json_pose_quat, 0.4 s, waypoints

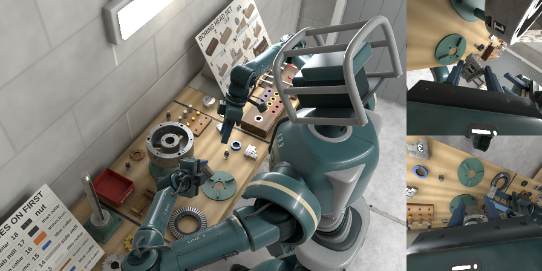R 338 -54 202, 6 37 -93, -51 81 29, 42. L 352 51 124, -1 -81 -59, 27 -57 77, 48. Base. Camera -70 725 1219, 35 -55 -76, -85 -53 0
{"right": {"position": [0.338, -0.054, 0.202], "rotation": [0.078, -0.257, 0.948, 0.173], "gripper": 0.042}, "left": {"position": [0.352, 0.051, 0.124], "rotation": [0.446, 0.884, 0.122, -0.065], "gripper": 0.048}, "base": [0.000, 0.000, 0.000]}

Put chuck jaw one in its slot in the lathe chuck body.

{"right": {"position": [0.331, -0.026, 0.181], "rotation": [0.005, -0.018, 0.976, 0.218]}, "left": {"position": [0.361, 0.004, 0.138], "rotation": [0.502, 0.796, 0.287, -0.179], "gripper": 0.038}}
